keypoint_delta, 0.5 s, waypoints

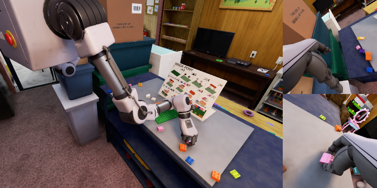R 291 614 511, 0 100 0, 35 0 -94, 25, tips 14 25 124, 22 66 125, 5 66 125, -11 40 61, -27 38 56. L -332 290 1068, 0 100 0, -56 0 -83, 96, tips 15 12 123, 26 -105 124, 5 -106 125, -16 -106 122, -40 -102 103. Base. Camera 642, 3 53 84, 100 -5 0

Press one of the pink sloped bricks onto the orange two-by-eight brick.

R496488506503500485497500515t504536486i498481494m500482492r500501495l500501497 L501501500 B500500500
